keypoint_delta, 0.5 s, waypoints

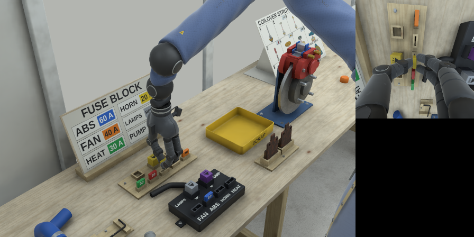R -66 841 1029, 0 100 0, 72 0 -70, 4, tips 0 -14 176, 15 12 178, -15 13 178. Camera 1688, -1 56 83, 100 3 0

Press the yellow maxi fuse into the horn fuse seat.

R574448443505500498499500504t500512495i500490496m500489496
